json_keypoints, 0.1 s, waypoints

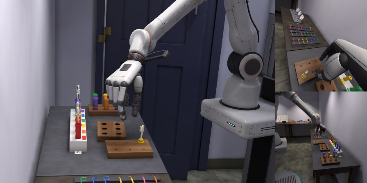R 599 29 138, -2 18 -98, 88 47 7, 25, tips 21 34 177, 21 99 178, 9 62 105, -14 57 93, -30 55 84. Base. Camera 1148 1167 588, -43 -86 -28, -90 44 6
{"arm": {"points": [601.2, 7.1, 256.1, 579.2, 18.1, 136.5, 618.9, 39.2, 139.7], "thumb": [21.4, 34.0, 176.7], "index": [21.5, 98.9, 178.1], "middle": [8.5, 61.9, 105.4], "ring": [-13.8, 57.2, 93.4], "little": [-30.2, 55.5, 84.2]}, "base": [0.0, 0.0, 0.000]}

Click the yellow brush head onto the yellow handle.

{"arm": {"points": [558.7, 21.3, 237.0, 535.8, 32.9, 117.7, 575.4, 53.4, 120.4], "thumb": [21.4, 33.8, 176.5], "index": [21.5, 98.1, 177.7], "middle": [8.3, 62.2, 105.9], "little": [-30.1, 55.6, 83.7]}, "base": [0.7, 0.6, 0.000]}
